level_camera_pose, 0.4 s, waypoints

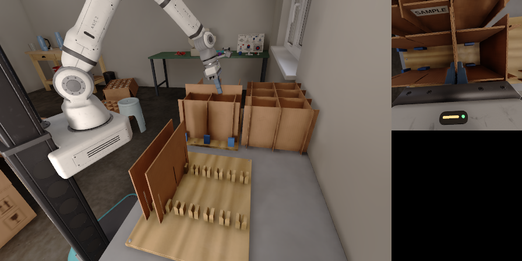R 100 292 844, 30 95 -9, -27 0 -96, 3. Base. Camera 502, -3 52 86, 100 6 0
R525573461530595491473500404003 B500500500

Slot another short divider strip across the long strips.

R525583461530595491473500404000
